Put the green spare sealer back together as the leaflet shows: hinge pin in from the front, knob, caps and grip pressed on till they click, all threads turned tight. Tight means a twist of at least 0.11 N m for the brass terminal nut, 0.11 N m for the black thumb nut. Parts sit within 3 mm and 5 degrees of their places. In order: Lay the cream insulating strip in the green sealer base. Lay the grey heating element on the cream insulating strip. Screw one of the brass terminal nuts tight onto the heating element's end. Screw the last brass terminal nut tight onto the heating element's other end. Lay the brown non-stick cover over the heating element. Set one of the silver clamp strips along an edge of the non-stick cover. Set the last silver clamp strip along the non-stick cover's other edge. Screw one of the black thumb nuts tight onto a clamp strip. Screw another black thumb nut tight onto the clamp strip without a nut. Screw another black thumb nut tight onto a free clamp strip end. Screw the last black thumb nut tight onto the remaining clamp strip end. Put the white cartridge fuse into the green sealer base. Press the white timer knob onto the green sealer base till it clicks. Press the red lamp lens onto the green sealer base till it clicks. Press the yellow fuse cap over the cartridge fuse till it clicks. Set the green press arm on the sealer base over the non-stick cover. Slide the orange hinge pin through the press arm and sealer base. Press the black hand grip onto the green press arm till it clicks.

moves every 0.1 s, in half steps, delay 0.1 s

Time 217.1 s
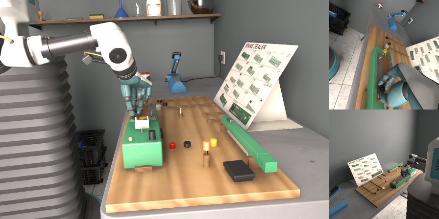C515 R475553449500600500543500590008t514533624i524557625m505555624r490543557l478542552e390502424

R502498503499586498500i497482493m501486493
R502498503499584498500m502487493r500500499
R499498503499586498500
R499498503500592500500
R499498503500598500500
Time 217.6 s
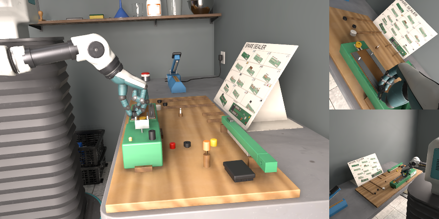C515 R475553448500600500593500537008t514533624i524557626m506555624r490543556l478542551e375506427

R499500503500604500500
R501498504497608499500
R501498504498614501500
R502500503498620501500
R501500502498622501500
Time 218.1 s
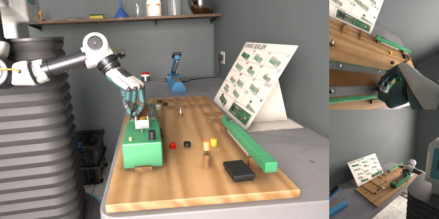C515 R475553448500600501585500447008t514532624i524557626m506555624r490543556l478542551e374520455

R502498503499620503500t504525490i497487494m499490495
R502498503499622503500t501509498i499496499m500496499
R502498503498606501500t500499500i500501500m500501500
R501494504498524501500t501497500i500504500m501503500
R501492504500438500500t502495500i500506500m500504500
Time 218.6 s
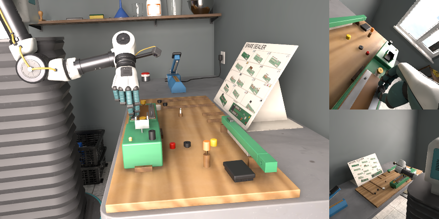C515 R475553448500600500506500400012t512531625i524558626m506557625r490543556l478542551e393519475

R498492504500386500500t503494500i500510500m500509500r500498503l500499502
R498494504499376498500t501497500i499508500m500509500r500497504l500498505
R497496502499374498500t501500500i499504500m500508500r500498507l500499504
R498496501500374500500i499500500m500502500
R498496501502378499500m500499500r500500504l500500502
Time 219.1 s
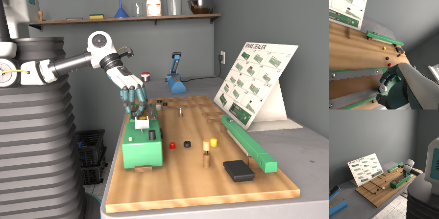C515 R475552449500600499586500448026t515526625i524567626m506568625r490540562l478540555e377521462

R499498503502386499500t500501500i500499500
R499498503503394501500r500500502
R499496503503398501500r500500502l501500502
R498496501503404501500
R500498500503410501500
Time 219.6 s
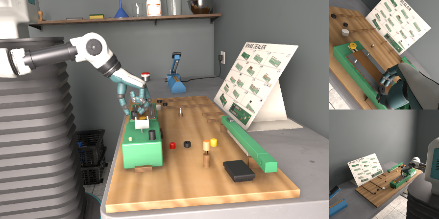C515 R475552449500600499592500540024t515527625i523566626m506566625r490540565l478540558e373508429

R500498500501414502500l500499501
R500496500501414502500
R500498500501410502500
R500500500503404501500t500506500i500495500m500495500
R499500503503400501500
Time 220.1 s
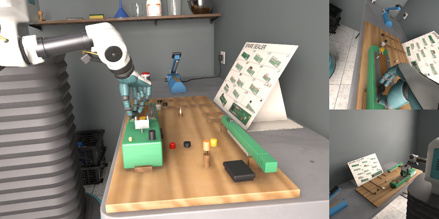C515 R475553448500600499537501593024t515527625i523566626m506566625r490540566l478539559e387501422

R499498503501400502500t500506500i500494500m500495500
R501496504501430502500t500506500i500494500m500495500
R499494503499468503500t500500499i500499500m500495500
Rm500495500
R496496501t500500499m500497500
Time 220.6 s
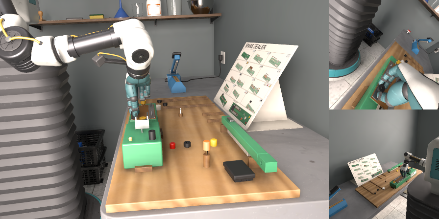C515 R475553449500600500481500598013t515532625i524562626m506559626r490540566l478539559e404503434

Rt501515496i499491497m500496497r500500499
R497496499500520500500t502524493i498486496m499492495r500500497l501500497
R497498499500558500500t503530489i498484495m499489494
R496498501500590500500t504531487i497483494m499487493r500500497
R495496503500598500500t506532485i496480492m500487493r500500497l501501497
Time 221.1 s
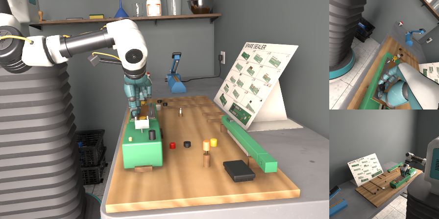C515 R475553448500600500499500600008t513535624i525560626m506557624r490540564l479539557e400502430

R496496505500598500500t508531486
R496496505500592500500t510530486r500500497
R496496505502588499500r500500497l500500498
R496496505501586497500t512531485l500500498
R497496507499590498500
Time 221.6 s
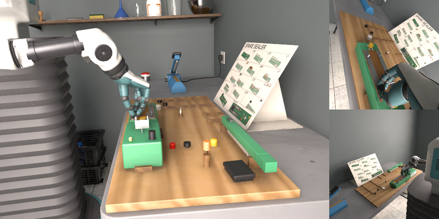C515 R475553448499600500577500564006t510536624i526558626m507556624r490540559l479540553e380502421

R497496507500596500500t513531485r500501498l500501498
R498496508500600500500
R500496507500606500500
R501496509497612499500t513531485i494481491r499501499l500501499
R503496508497620499500
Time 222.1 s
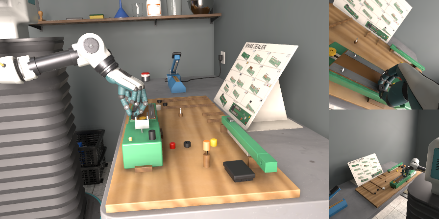C515 R474553448499600501600501494006t511536624i527558626m507556624r490541557l479541551e371515441

R503496508498626501500
R505496507500626500500t514532485r500502499
R506496505498626501500t509520492i494488495m499492496r500501500
R506496505498626501500t502504499i499498499m500499499r500499500
R508494504497590499500t500499500i500502500m500502500
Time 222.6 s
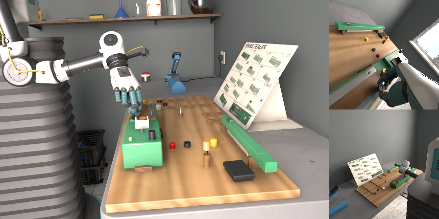C515 R474553449500600501533501405007t512535624i527558625m507556624r490543556l478542551e384521471

R507492503497500499500t500497500i502504500m500504500r500499500
R504492502500420500500t502493500i501508500m500507500r500500502l500499501
R501492502500380500500t505493500i498507500m500509500r500500504l500499503
R501492502499374498500t506494500m499509501r500499503l501498506
R499496503499374498500t503498500i497501500m499503501r500499506
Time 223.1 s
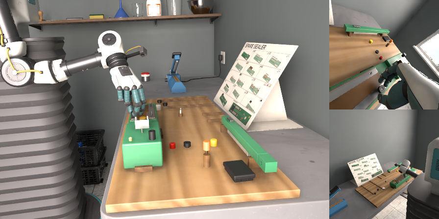C515 R475553449499600500561501420023t513527624i527566625m507566624r490541559l478541552e383521470

R499496503500374500500t501501500i498500500m499499501l500499503
R497496502502380499500r500500504l500500502
R497496502502388499500i499500500r500500502l500500502
R498498504503396501500r500500502
R499498503503398501500l500500502
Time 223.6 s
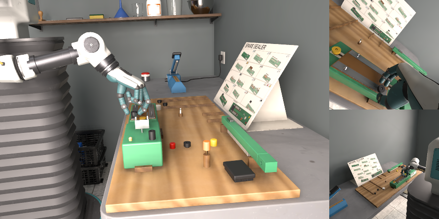C515 R475552449500600499600500502024t515527624i524566625m506566625r490540564l478539557e371514439

R501498502503406501500
R503496501502412499500
R500496500502412499500l501500501
R500496500502412499500
R501498502501408502500
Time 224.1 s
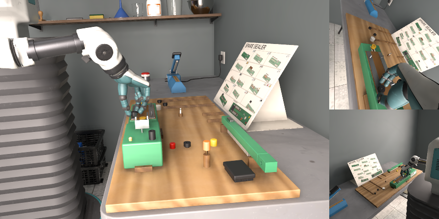C515 R475553448500600499561500579024t515527624i524566625m506566625r490540566l479539560e381501421

R501500502501404502500t500504500i500495500m500495500
R501500502501398502500
R499498503501406502500t500504500m500495500
R499496506501442502500t500504500i500497500m500494500
R498496504501478502500t500504500i499500500m500495500
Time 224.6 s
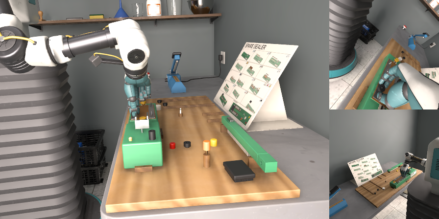C515 R475553449501600500485500599015t515531624i524562625m506561626r490540566l479539560e402503432

Rt500499500m500494500
Rt500502499i499498499m500498499
R498496501498502501500t501514496i499492498m500493497r500500499l500500498
R497498499498530501500t502520494i499490497m500492495r500500497
R497498499498570501500t502518495l501500497
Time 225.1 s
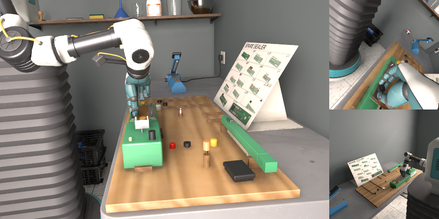C515 R475553449500600501482499598012t515532624i523561625m506557626r490540566l479539560e405503434

R496496501500596500500t502520493i498490497m499491495r500500497
R496496501499600498500t503522491i498488496m499489494r500500497l501500497
R497496502499596498500t503525489i498487495m499487493
R498496504502590499500t504528488i498485494m499486492r500500497l500500498
R498496504502588499500t504529487i497484494m499485492r500500497l500500498
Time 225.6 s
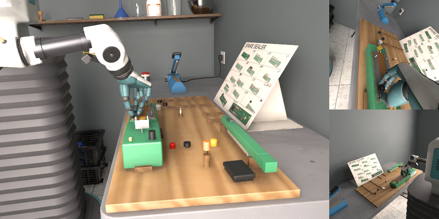C515 R475553448499600499558501581009t515534624i524561625m506557625r490540561l479539555e386501422

R499496506499586498500l500500498
R499496506499590498500r500501498l500501498
R499496506499596498500r500501498l500501498
R499496506500602500500
R501496504500608500500
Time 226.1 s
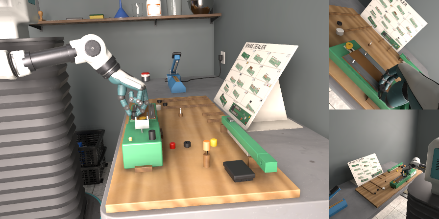C515 R474553448500600500597500525009t515534624i524560625m505557625r490540558l479540552e372509431

R502496506498614501500t505529487r499501499l500501499
R503496505497620499500
R503496505498626501500
R503496505498628501500t504528487m500487493r500501500
R503496505498626501500t502514495i498493497m500494497
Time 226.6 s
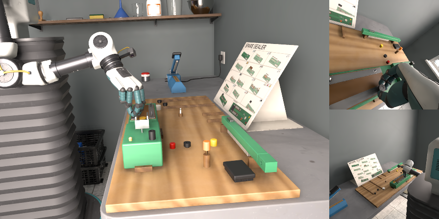C515 R474553449500600501573501432009t515534624i524560625m505556625r490541556l478541551e377521464

R505496504498626501500t500499500i500501500m499500500r500499500
R505494504498566501500t500498500i500502500m499502500r500499500
R502492503498474501500t501496500i500504500m500504500
R498492501498404501500t502495500i500506500m501507499r500500502l500499502
R498492501500378500500t501495500i500504500m501508499r500501504l500499503
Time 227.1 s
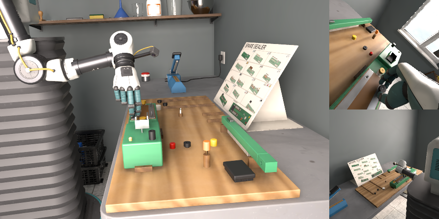C515 R475553449500600501518501402015t514531624i524562625m505560625r490541556l478541551e391520475

R498494501499372498500t500498500r500499505l501497504
R498496501499374498500m501502500l501499505
R497498502502378499500m500499501r500498504
R499496503502384499500r500500502
R499496503502392499500r500500502l500500502
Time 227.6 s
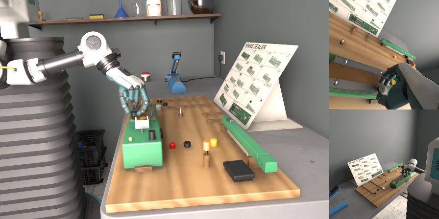C515 R475553449499600500598501479024t515527624i524566625m506567625r490539563l479539557e373518451

R499498503502396499500r500500502l500500502
R498498501503402501500r500500502
R500496500503408501500
R500496500501412502500r500501501
R501498502501414502500
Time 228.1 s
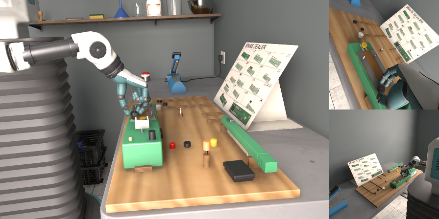C515 R475553449500600499579500561023t515527624i524566625m506566625r490540565l478539559e376504424

R501498502503412501500
R501500502503408501500
R500500500501402502500t500504500i500496500m500495500
R501498502501398502500
R501496504501416502500i500496500m500495500
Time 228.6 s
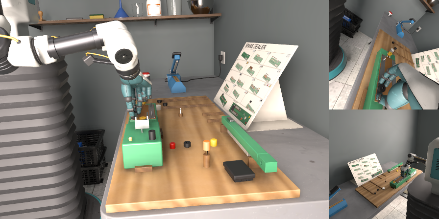C515 R475553448500600500511500599020t515529624i524564625m506564626r490540566l479539559e394502426

R499496506501452502500t500503500i500496500m500495500
R497496502t500503500i500495500m500495500
Rt500499500i500498500m500495500
Rt500498500i499501500m500494500
Rt500507498i499496499m500497498
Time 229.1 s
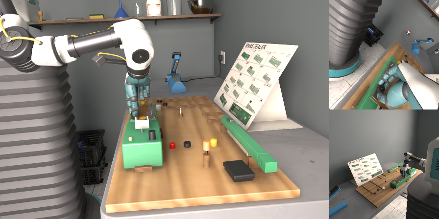C515 R475553449500600501481499598013t515531624i525561626m506558626r490540566l479539559e405503434

Rt502519494i498490497m500492495r500500498l500500498
R497498499498524501500t503529489i498485495m499487492r500500497l501500497
R497498499498564501500t503524492i498488496m499489494
R497496499499592498500t502521493r500500497l501501497
R497496502501598497500t503523491i497487495m500489494r500500497
R497496502502596499500t503526489i497485494m500487493l500500498
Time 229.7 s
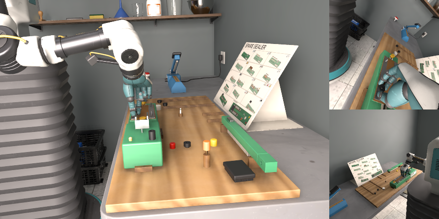C515 R475553448499600499518501598009t515534624i525560626m505556625r490540563l479540556e395502427

R498496504500592500500t504529487i496483493m500486492r500500497l500500498
R498496504500588500500i496484493l500500498
R499496506499586498500r500501497l500501498
R499496506499588498500l500501498
R501496504499596498500
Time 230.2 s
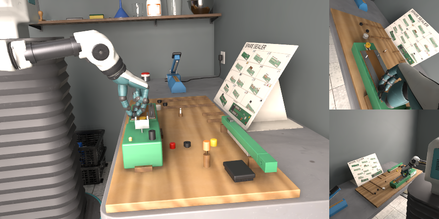C515 R475553448499600500582501557008t515534624i523560625m503555624r490540559l479540553e377504423

R501496504499602498500t503529487m502487493r499501499
R501496504499606498500
R502496503498612501500
R501496504498620501500i497483493r500501499l500501499
R502496506498626501500
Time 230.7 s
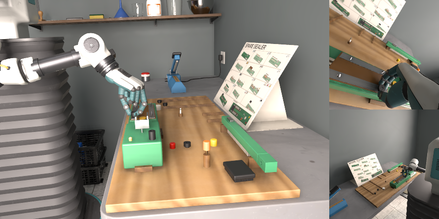C515 R474553448500600501596500473009t515534624i524560625m507557625r490542557l478541552e372518449

R502496506498626501500
R503496505498626501500t502517494i498491497m499492497
R503496505498626501500t501502500i500499500m500499500l500499501
R503494505498584501500t502498500i500502500m500501500r500500501
R503494505498492501500t502496500i500505500m500503499
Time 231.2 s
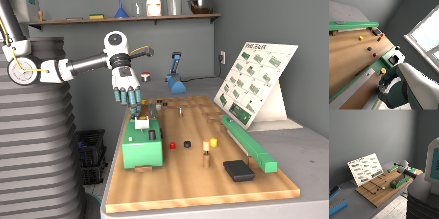C515 R474553449500600501521501402011t512533624i524559625m507558626r490542556l478542551e390520474

R501492504498414501500t503494500i500507500m500507499r500499502l501500501
R497492502500380500500m499508499r500497503l500500503
R497494502500374500500t501498500i500502500m499507499r500498506l500500503
R498496501500372500500m499502500l501498505
R500498500501374497500t500501500l500499503
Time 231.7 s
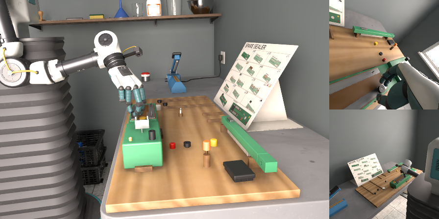C515 R475553449499600500562501421025t515527624i524567625m507566625r490540559l478541553e379521465

R498498501502382499500m500498501r500500502l500500502
R498498504502390499500r500500502l500500502
R499496503502396499500r500500502
R499496503503400501500
R500496500501408502500r500500501
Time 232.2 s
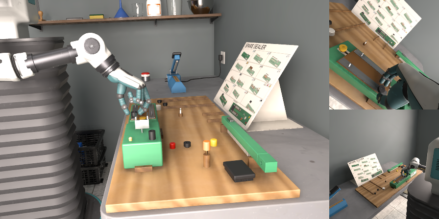C515 R475553449500600499598500522023t515527624i524566625m506566626r490540565l478540558e372510432

R501496502501412502500l501499501
R500498500503414501500
R501498502503412501500
R500500500501408502500
R501500502501402502500t500504500i500495500m500494500
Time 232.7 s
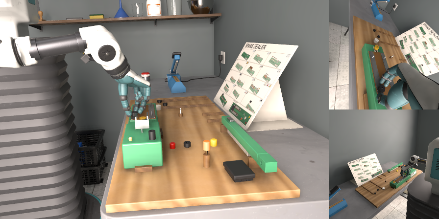C515 R475553449500600500560500580023t515527624i524566625m506566626r490540566l479539559e384501421

R501500502501398502500
R501496504501408502500t500504500i500495500m500494500
R499494503501446502500t500504500i500495500m500494500
Rt500504500i500499500m500494500
R496496501t500499500m500494500
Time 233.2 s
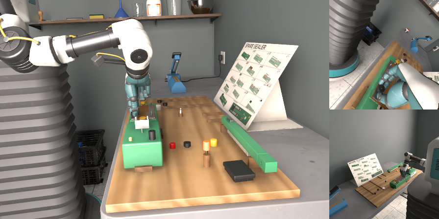C515 R475553449500600500483500598014t515531624i524561626m507559626r490540566l479539560e404503433

Rt501509497i499494498m499495497l500500499
R497498499498502501500t502520493i498488496m499491494r500500498l500500498
R497498499498534501500t504532486i497484494m499486491r500500497l501500497
R497498499498574501500i497484494
R496498501500596500500t505530487i497483494m499486493r500500497l501501497
